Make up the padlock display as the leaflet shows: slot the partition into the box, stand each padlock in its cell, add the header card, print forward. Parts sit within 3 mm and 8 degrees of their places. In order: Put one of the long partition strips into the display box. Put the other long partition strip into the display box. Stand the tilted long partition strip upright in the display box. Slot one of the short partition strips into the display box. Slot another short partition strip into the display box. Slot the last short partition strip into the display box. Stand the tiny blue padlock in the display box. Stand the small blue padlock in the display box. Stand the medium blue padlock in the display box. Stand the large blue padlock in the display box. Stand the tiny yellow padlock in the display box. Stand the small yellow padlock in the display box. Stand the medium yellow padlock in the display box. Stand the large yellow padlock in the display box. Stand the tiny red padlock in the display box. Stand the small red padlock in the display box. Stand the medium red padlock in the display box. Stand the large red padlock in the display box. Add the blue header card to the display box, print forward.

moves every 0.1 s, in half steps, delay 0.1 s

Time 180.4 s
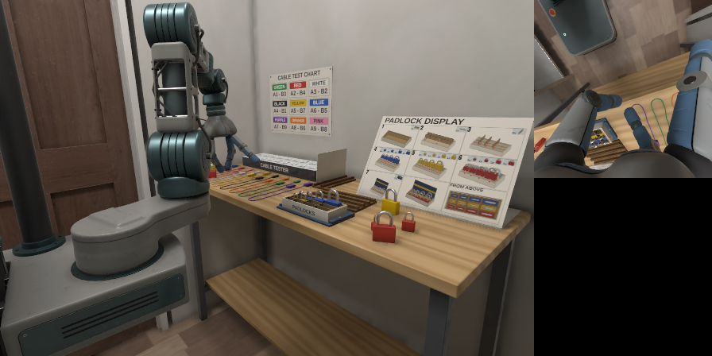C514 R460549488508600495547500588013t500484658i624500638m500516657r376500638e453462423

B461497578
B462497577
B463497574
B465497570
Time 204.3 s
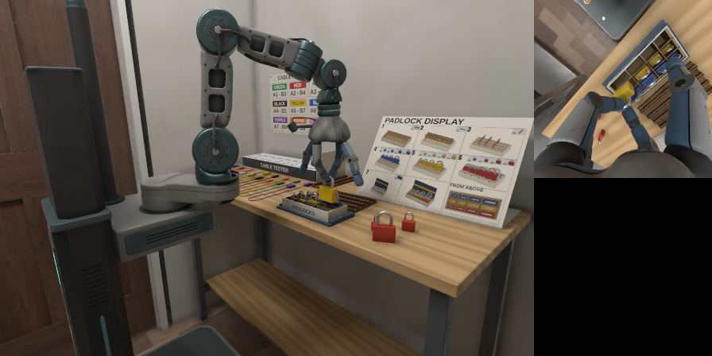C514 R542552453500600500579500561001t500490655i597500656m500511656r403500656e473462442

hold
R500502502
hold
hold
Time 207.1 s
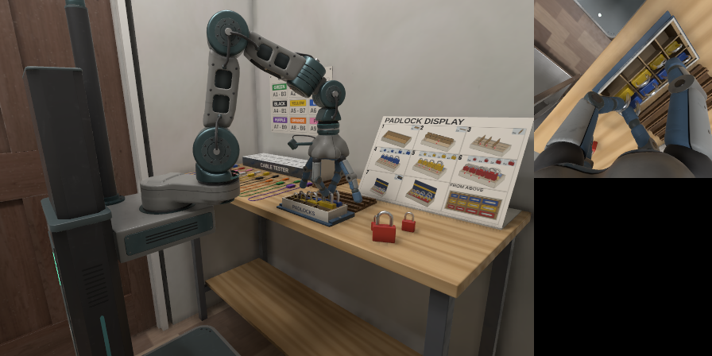C514 R542563455501600501578498562002t500489655i597500656m500510656r403500656e479463444

Rt500492498m500506500
R500500500t500494500m500506501
Rt500500501m500504502
Rt500503502m500501502
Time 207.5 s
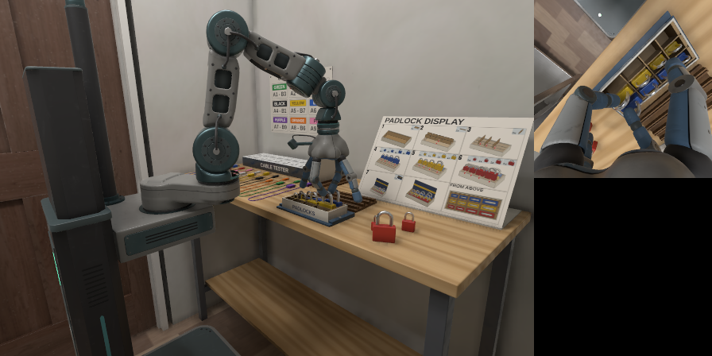C514 R542563455501600501578498562016t500480654i597500656m500514655r403500656e478463444

Rm500496500
Rm500494500
Rt500501500m500494500
hold
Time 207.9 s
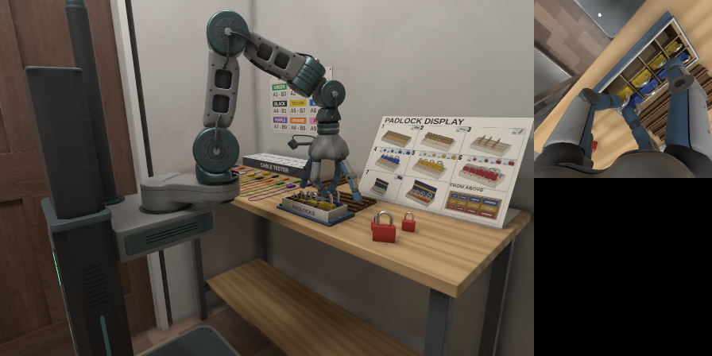C514 R542563455501600501578498562008t500483656i597500656m500510655r403500656e479463444

Rm500500501
Rt500501500m500504501
Rt500501502i521500487m500508502r479500487
R500494500m500508502
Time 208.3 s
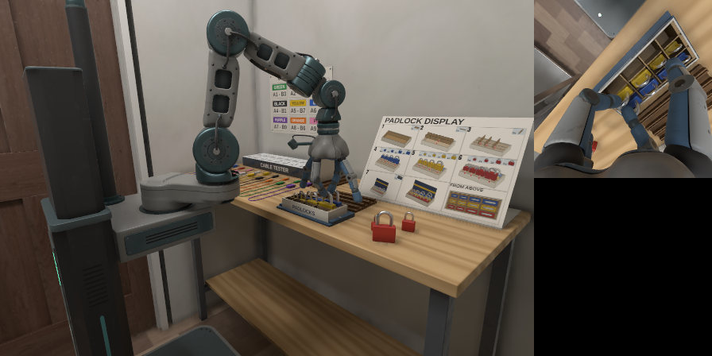C514 R542563455501600501578498562008t500484656i597500656m500510656r402500656e479463444

R500484498i518500488m500507502
R505470492500506498500i511500492m500506501r487500490
R515464481498514498500i507500494m500502501
R535478456496528500500i506500495m500499500
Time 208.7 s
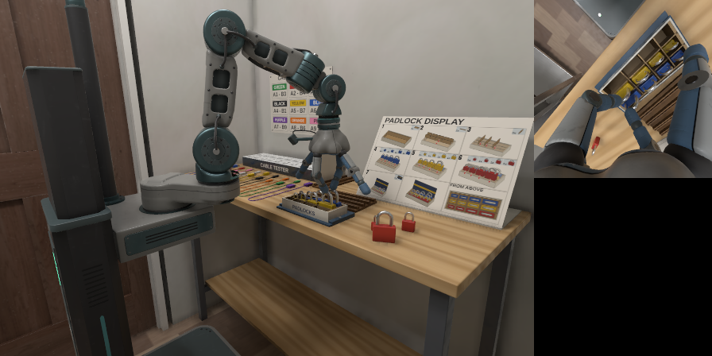C514 R543558454502600501580498560015t500484658i620500642m500518658r380500641e477463443

R555498430494542498500
R568512415494548498500
R568514413494550498500
R565516417492548499500m500499500
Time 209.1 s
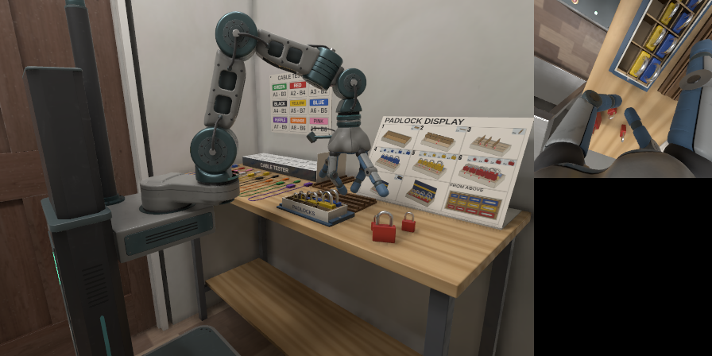C514 R554558439502600497594499534014t500484658i624500638m500517658r376500638e485464442

R559518426492544499500
R543522449494532498500
R524526470496520498500
R509518489498510498500
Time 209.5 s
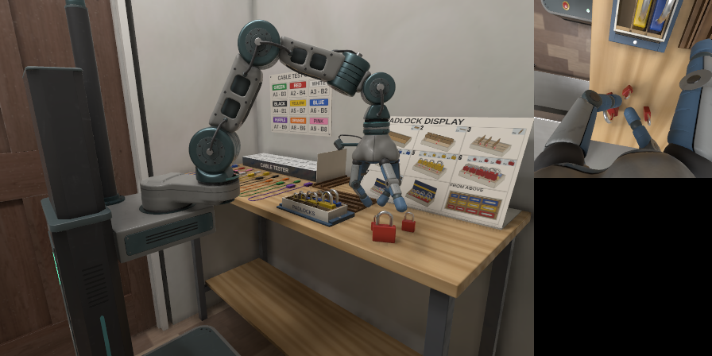C514 R565562425500600492600500506013t500484658i624500638m500516658r376500638e498469439

hold
hold
hold
R503514510498490500500
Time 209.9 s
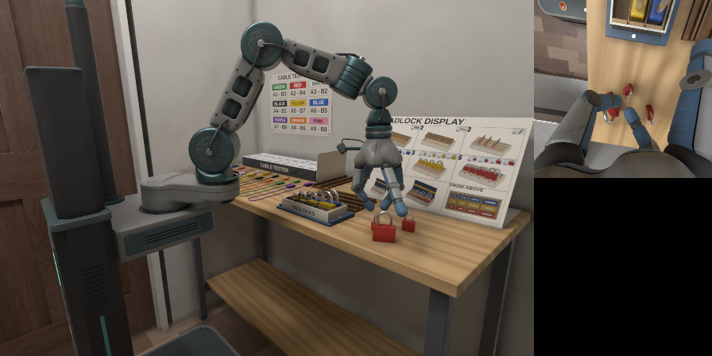C514 R566564425500600492600500503013t500484658i624500638m500516658r376500638e500470439

R503528518498480500500
R503536516498484500500
R500534504
R500524500
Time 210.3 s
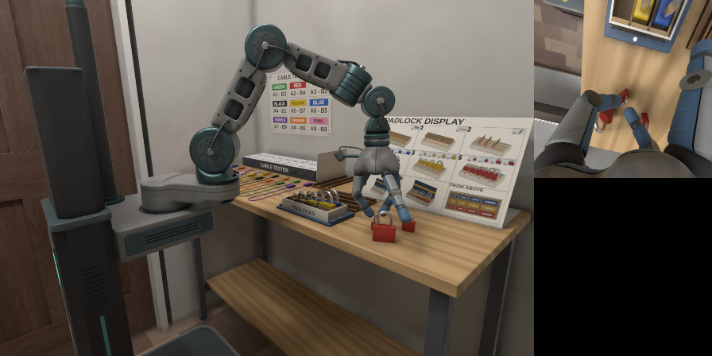C514 R566570427501600491599500513013t500484658i624500638m500516658r376500638e501471440

R500514500
R500506500
R500502500
hold
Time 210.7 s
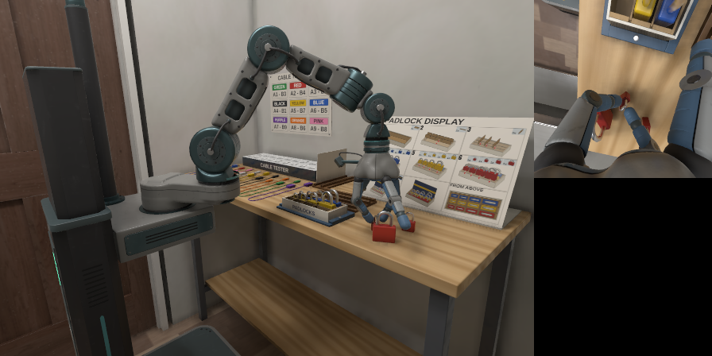C514 R566572427501600491599500513013t500484658i624500638m500516658r376500638e503472440

hold
Rt500506500m500494500
hold
Rt500506500m500494500
Rt500506500m500494500
Rt500503499i499500501m500496498
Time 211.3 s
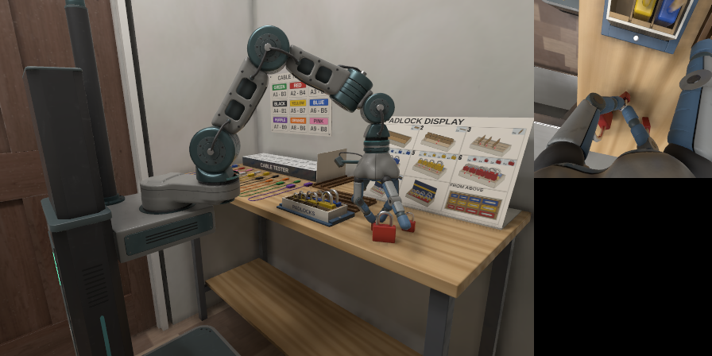C514 R566572427501600491599500513002t500490658i624500638m500511658r376500638e503472440

Rt500506497i496500504m500491495r502500502
Rt500509494i493500506m500485491r506500505
Rt500509494m500485491r507500506
Rt500509495i493500505r507500506
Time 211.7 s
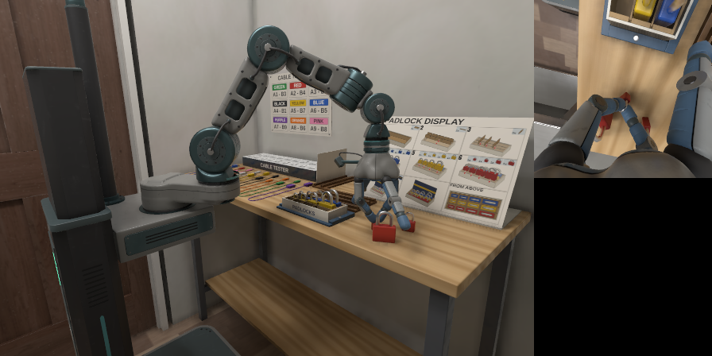C514 R566572427501600491599500513000t500493657i621500641m500507657r378500640e503472440

R500486500i493500505r507500505
R498464500i493500505r507500505e484492495
R488440505i493500505r507500505
R471420510i493500505r507500505
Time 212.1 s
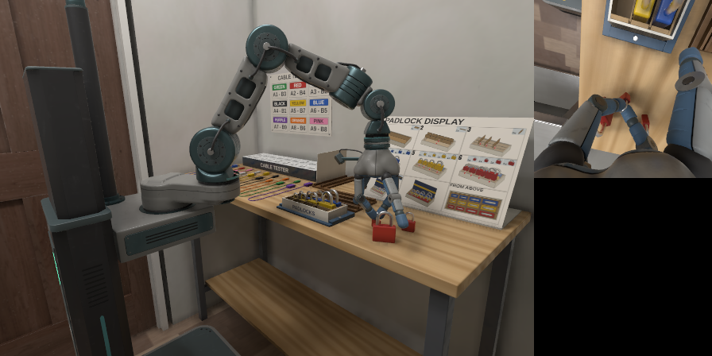C514 R566569427501600491599500513000t500493657i613500647m500507657r387500647e501471440

R449422523i493500504r507500505
R426442533i493500504r505500503
R408468538500496502500i494500503r501500500
R401488545500486502500i494500503r498500499
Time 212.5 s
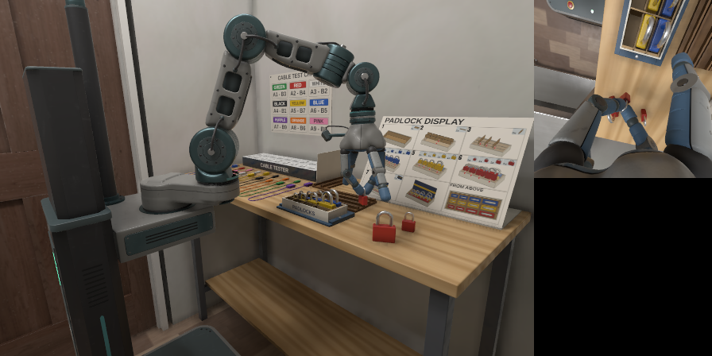C514 R556554431502600491599499513000t500493657i604500652m500507657r394500652e487465441

R403500553500478502500i495500502r501500501
R408506562500474502500
R417506574500472502500i498500501r499500499e425500495
R425506583502470502500r496500497
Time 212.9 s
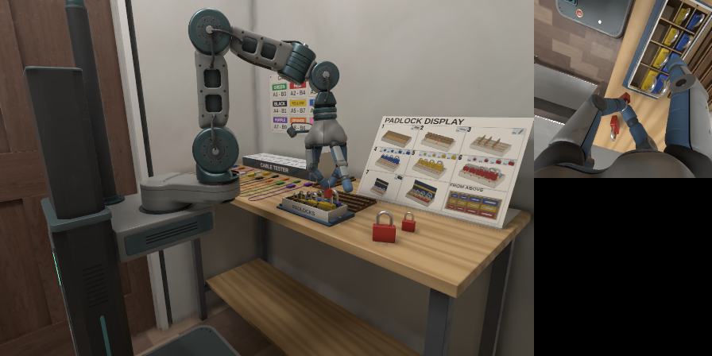C514 R538553440503600491597499524000t500493657i599500655m500507657r394500652e467462443

R438506590502470504500
R449508600500470504500
R459514599500470502500
R464524591502472502500
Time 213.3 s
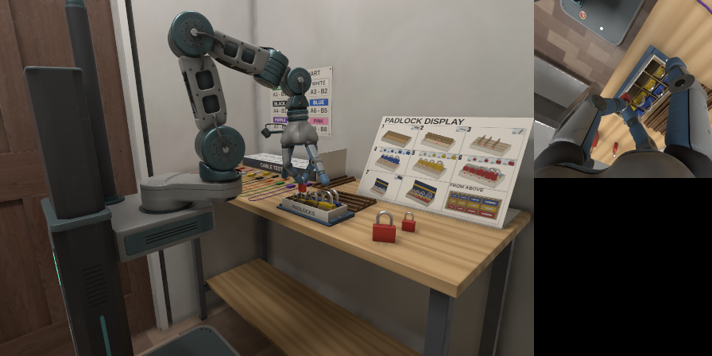C514 R524554458505600492590499544000t500493657i598500656m500507657r391500651e457463442

R473532568502478502500
R485536539502484502500
R493530517502490500500e518496503
Re512498497
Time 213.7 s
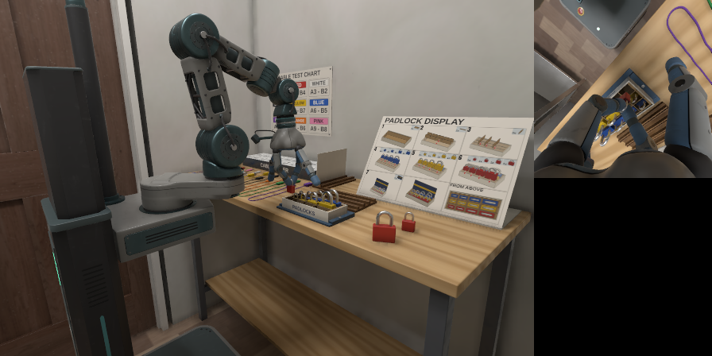C514 R517560476506600493579500561000t500493657i598500656m500507657r391500650e459463446

hold
hold
R500500500
R500502500
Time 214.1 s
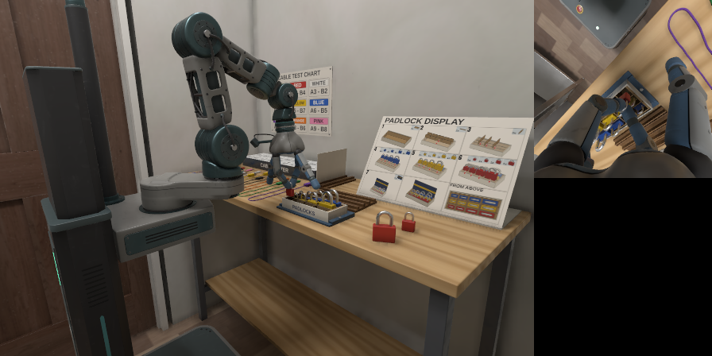C514 R516562476506600493578500562000t500493657i598500656m500507657r391500650e460463445

R500506500500498502500
R500514500e516498501
R500520498e520498499
R500524498e518498503
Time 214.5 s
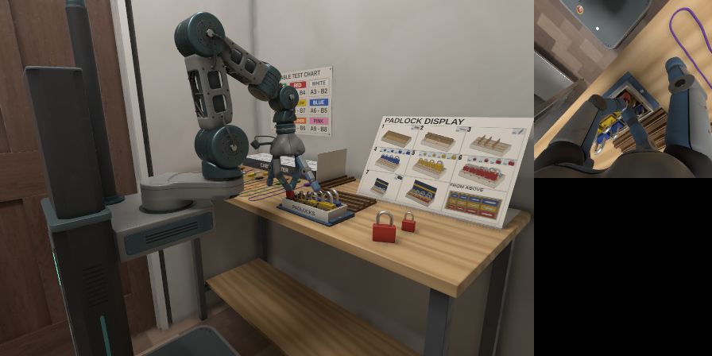C514 R517565476505600493578500563000t500493657i598500656m500507657r391500650e462462446

R500524500500500500500e518498505
R498520500e516500503
R500512500e512500499
R500506500
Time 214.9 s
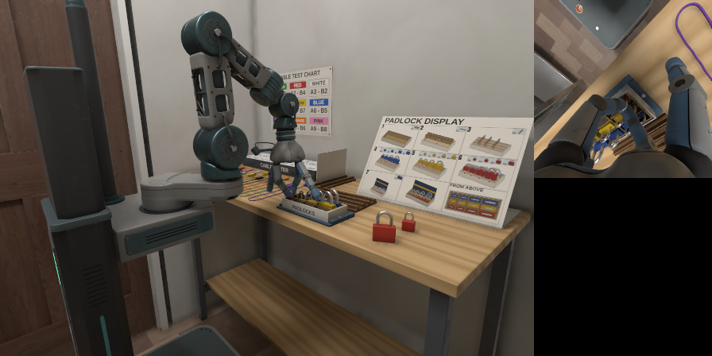C514 R516569476505600493578501563000t500493657i598500656m500507657r391500650e466462446

hold
hold
hold
Rt500504498m500492496
Rt500501500m500501500
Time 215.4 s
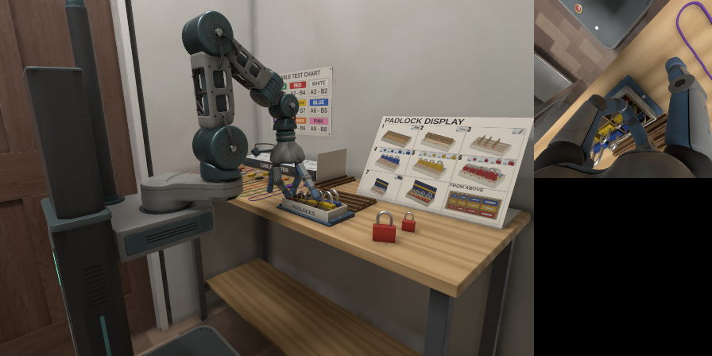C514 R516570476505600493578500563000t500493657i598500656m500507657r391500650e467462446

Rt500498500m500502500
Rt500496500m500504500
Rt500493500i508500496m500506500r496500497
Rt500493500i517500490m500506500r493500495
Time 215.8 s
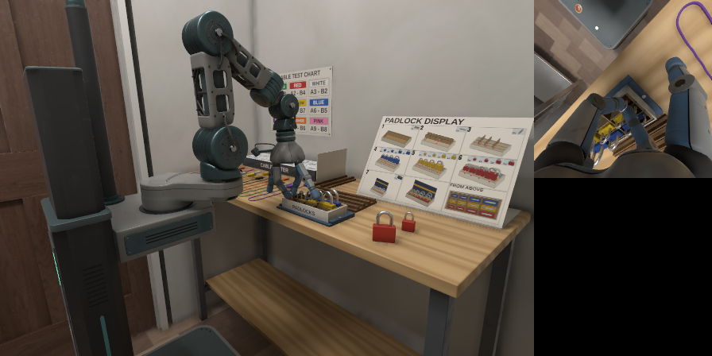C514 R516570476505600493578500563002t500490657i598500656m500511657r391500650e467462446

Rt500496500i518500489r490500492
Ri516500489m500502500r491500492
Ri512500491r492500493
Rr494500495
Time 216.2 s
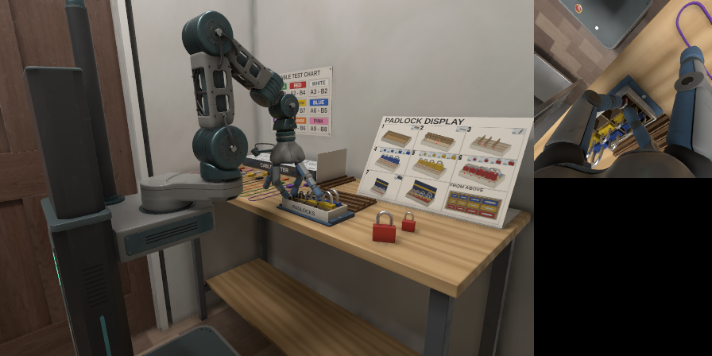C514 R516570476505600493578500563012t500485657i617500644m500515657r381500642e467462446

Ri505500496
hold
hold
R500494500i501500499
R500484500
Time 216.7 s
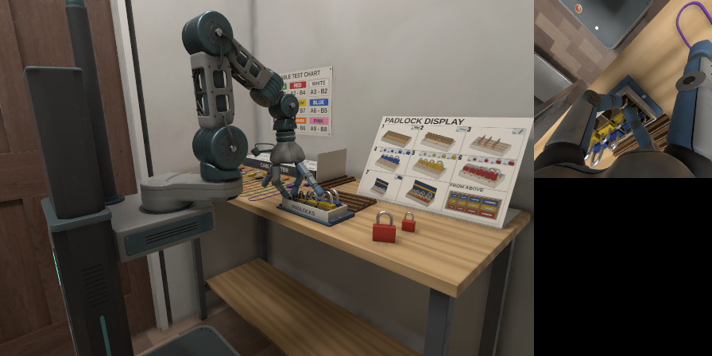C514 R516570476505600493578500563012t500485657i623500639m500515657r376500638e467462446

R502466498e490500477
R508452493500498500500
R529444478500496500500
R554444464500494500500
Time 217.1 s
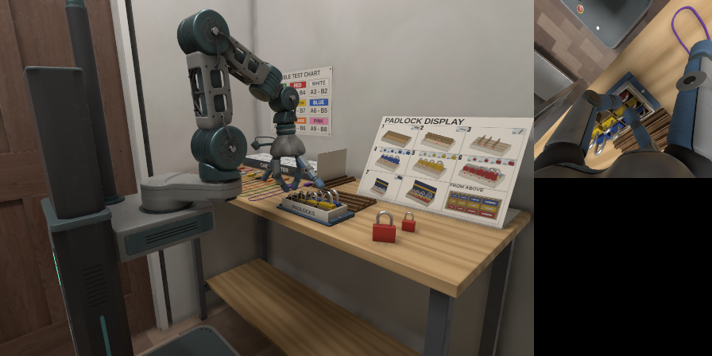C514 R517563475505600493577500563012t500485657i624500638m500515657r376500638e464462442

R575458449500494500500
R584474438498494500500
R588488436498494500500
R588496436500492500500
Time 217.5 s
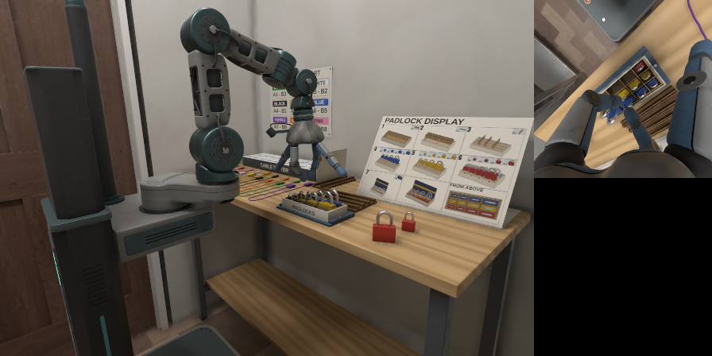C514 R531554466505600494574500567012t500485657i624500638m500515657r376500638e467462442

R590500436500492498500
R590502436500494498500
R590504438498494498500
R588504438498492498500
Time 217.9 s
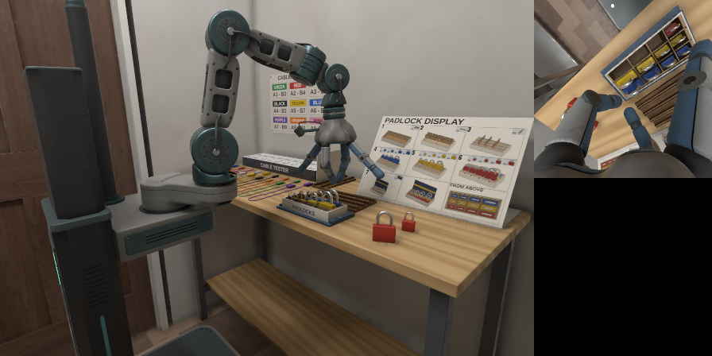C514 R550553452505600494571501571012t500485657i624500638m500515657r376500638e480463442

R588504436500492496500
R590504436500494496500
R590506436500494498500
R590510440500492498500
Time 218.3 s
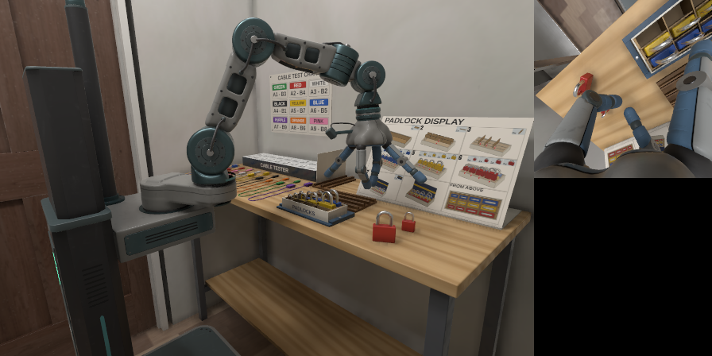C514 R568554438505600494567500574012t500485657i624500638m500515657r376500638e496469440

R582520442498492498500
R571528449498494496500
R548536469
R525536484500498498500
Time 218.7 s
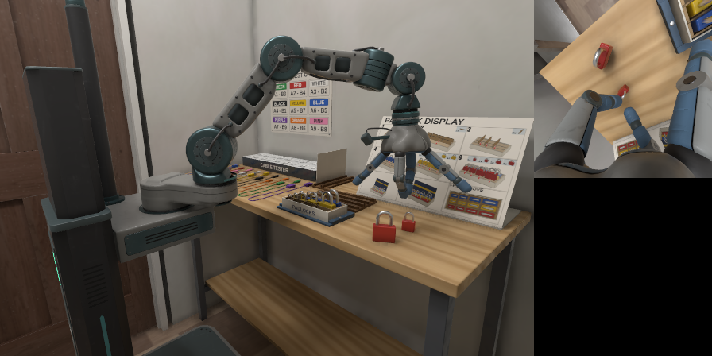C514 R585557426506600495563501578012t500485657i624500638m500515657r376500638e511479436

R508524495
hold
hold
hold
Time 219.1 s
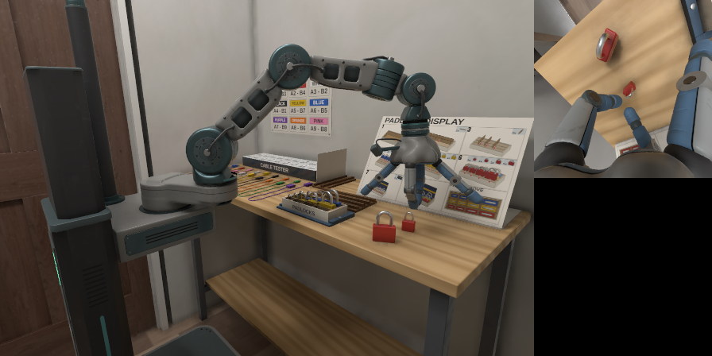C514 R588562424506600495562500578012t500485657i624500638m500515657r376500638e514483435

R495514510500488498500
R487530519500480498500e488496495
R489538515500486498500
R496538502500494500500
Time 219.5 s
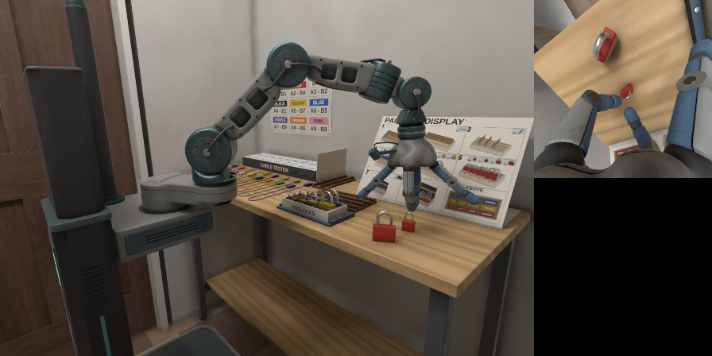C514 R587565426507600495556500583012t500485657i624500638m500515657r376500638e513482435

R500530500
R500516500
R500504500
hold
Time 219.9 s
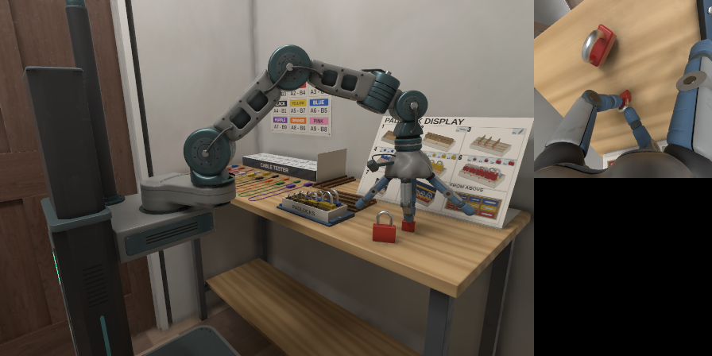C514 R587571427507600495554500584012t500485657i624500638m500515657r376500638e514483435

hold
Rt500504500m500495500
hold
Rt500504500m500495500
Rt500504500m500495500
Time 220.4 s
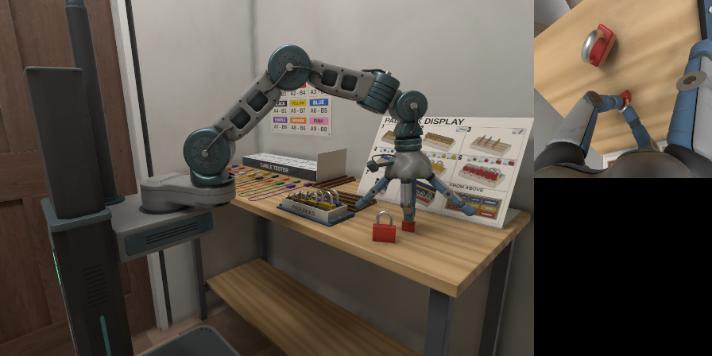C514 R587572427508600495554500584006t500488657i624500638m500512657r376500638e514483434

Rt500504500m500495500
Rt500505500
Rt500501499m500497498
Rt500504497i498500502m500493495r503500502
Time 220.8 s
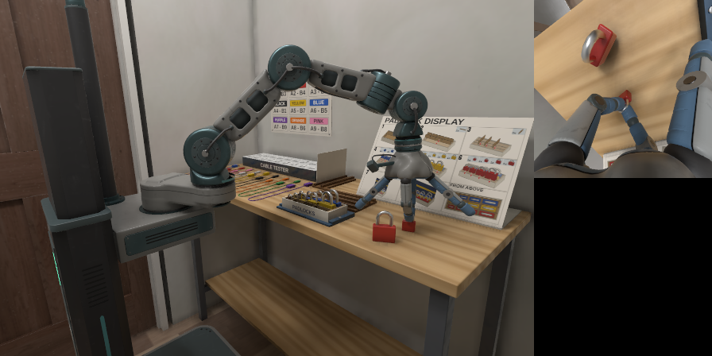C514 R587572427508600495554500584000t500492658i624500638m500508658r376500638e514483434

Rt500503497i494500505r506500505
Rt500504498i493500506m500493497r507500506
Ri493500506m500494497r507500505
Ri493500505r507500505
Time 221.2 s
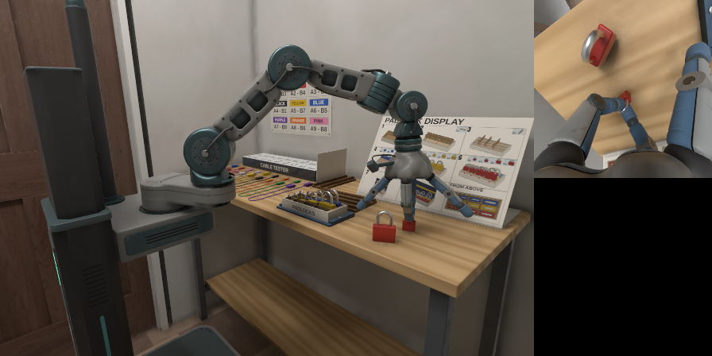C514 R587572427508600495554500584000t500492657i619500642m500507657r381500642e514483434

Ri494500505r507500505
R500488500500502500500r507500505
R498468500i496500503r506500504
R488444503500504500500i499500500r506500504
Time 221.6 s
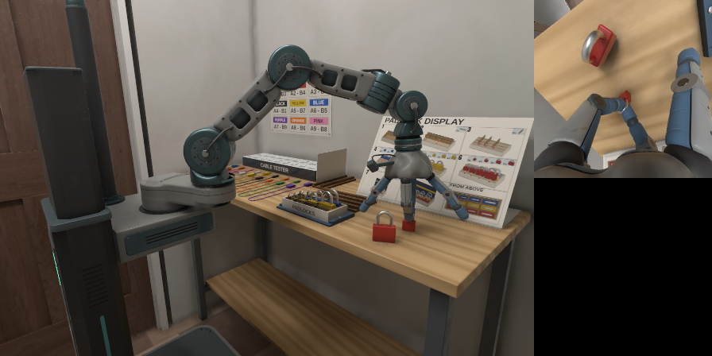C514 R587571427507600495554500584000t500492657i612500648m500507657r389500648e514483435

R472424508500508500500i501500499
R451424515500510500500t500504498i500500499m500494497r503500502
R429442521500510500500t500505497i495500503m500492496r504500502
R411466524500510502500t500506497i493500505m500490495
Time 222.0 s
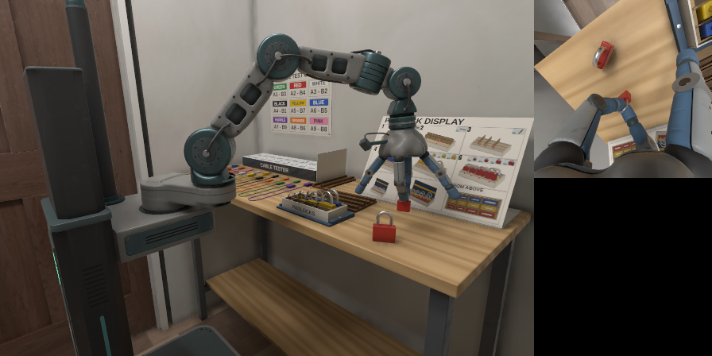C514 R581557428508600495559500581000t500492657i611500648m500507657r395500652e506476436

R402488527500512502500t500507496i493500504m500489494r504500502
R400502531500512502500t500508496i494500503m500488493r505500502
R402506535500510502500t500509495i498500501m500487492
R405508541500510502500i496500502e424478497
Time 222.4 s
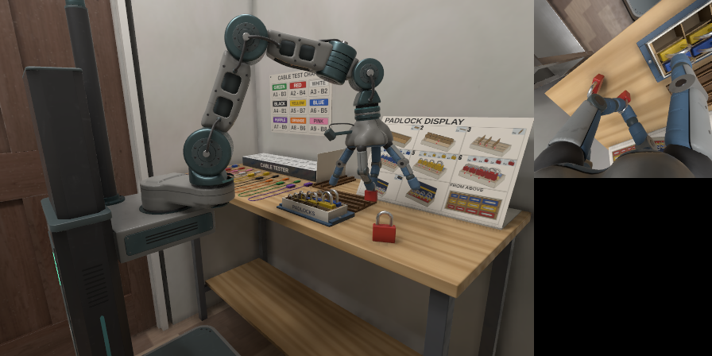C514 R562553434508600494565500576000t500493656i603500653m500506657r399500654e488466437

R407510550500512502500t500508496i495500502
R414512558502510502500i496500502m500487492r501500501
R420512568502510504500i497500501
R429510575500510504500
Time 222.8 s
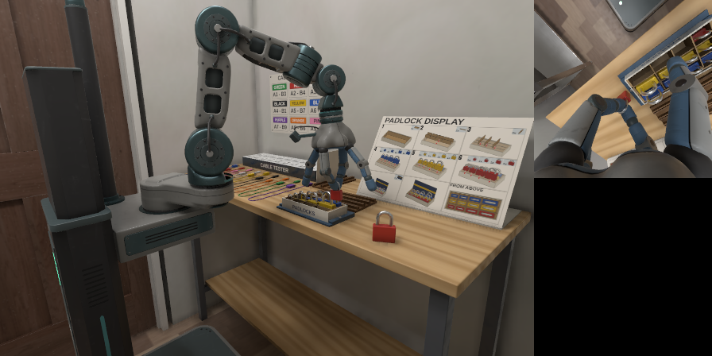C514 R542555444508599493571499571000t500494656i599500655m500506657r402500655e472462437

R435510583500510502500
R441512582500510502500
R447512578502510502500
R460516561502508502500
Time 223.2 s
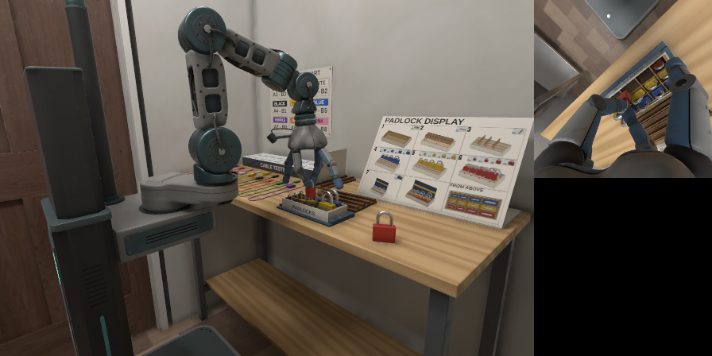C514 R528557460507600493576500565000t500494656i597500656m500506657r403500656e464462439

R475522538
R487522519500502502500
hold
Rt500506497m500489494
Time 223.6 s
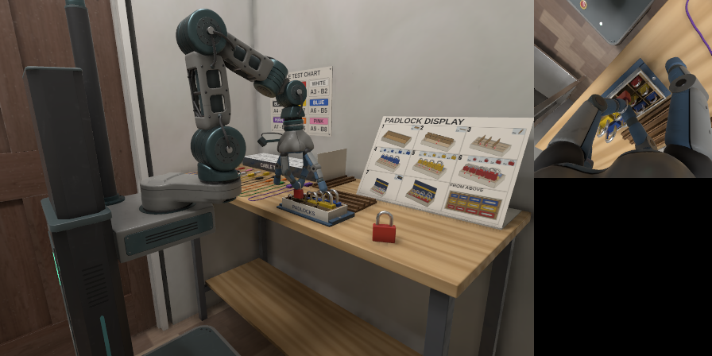C514 R522561469506600493579500562000t500494656i597500656m500506657r403500656e464462442

Rt500503498m500494496
Rt500502499i502500499m500495497r497500499
R500502500502500500500i504500498r496500498
R500508500506498500500i505500498r495500497
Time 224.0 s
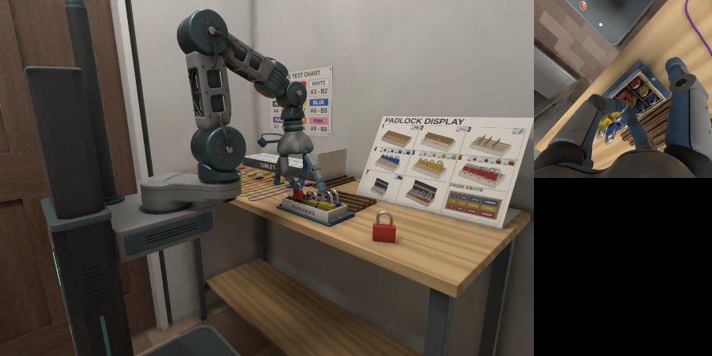C514 R522562470505600493579500562000t500493656i598500655m500507657r402500656e464462442

R500514500506498500500i505500498
R500520498
R500524500
R500524500r498500499e518500501
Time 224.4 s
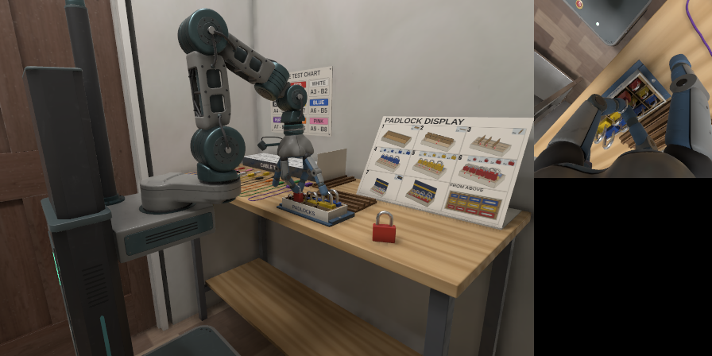C514 R522565470506600496578498562000t500493657i603500653m500507657r398500653e465462442

R500520500t500503498m500494497e516500497
R500510500t500504498i498500501m500492496r501500501e510500497
R500504500i497500501m500494497r503500502e504500498
Rt500503498i498500501m500495497r502500501e502500498
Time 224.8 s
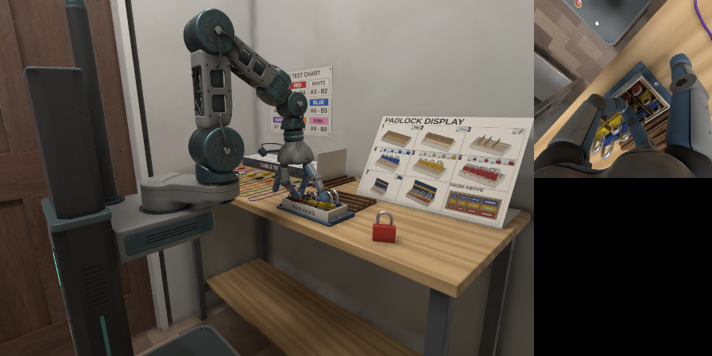C514 R522569470505600496578498563000t500493656i604500653m500506657r396500653e468462442

R500500500i501500500r500500499
Ri502500499r498500499
Rt500503499
Rt500502500m500497499r499500500
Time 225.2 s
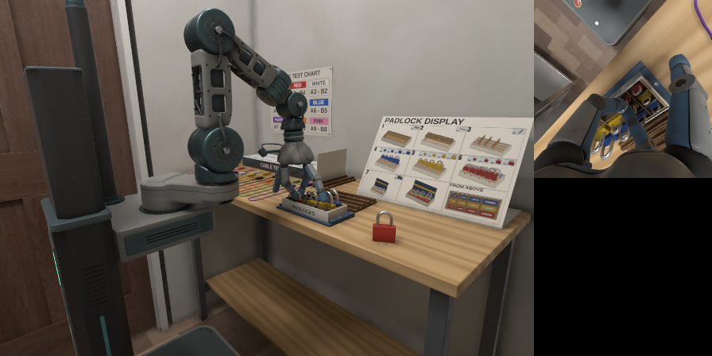C514 R522569470506600496578498562000t500493656i603500653m500506657r398500653e468462442

Rt500501500i499500501m500500501r502500501
Rt500498500i499500501m500502500
Rt500495499m500504499
Rt500493500i506500497m500507499r494500497
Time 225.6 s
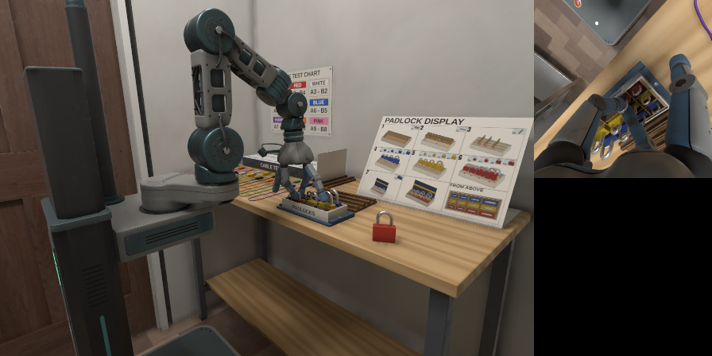C514 R522569470506600496578498562000t500492657i603500654m500508658r398500654e468462442

Rt500492500i512500492m500508500r486500491
Ri515500489m500506500r486500491
Rt500499501i512500491m500503501r487500490
Ri509500492m500500501r489500492
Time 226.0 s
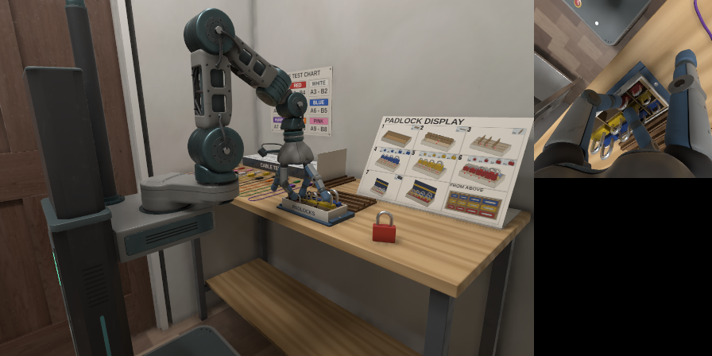C514 R522569470506600496578498562013t500483657i613500648m500515657r388500647e468462442

hold
Ri505500496r495500496
hold
hold
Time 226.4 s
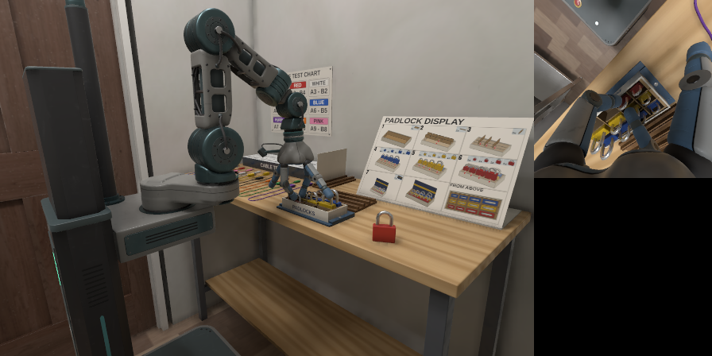C514 R522569470506600496578498562012t500484658i622500640m500516658r377500639e468462442

R500494500t500499500m500501500
R498486500
R496468504
R491456513500496500500
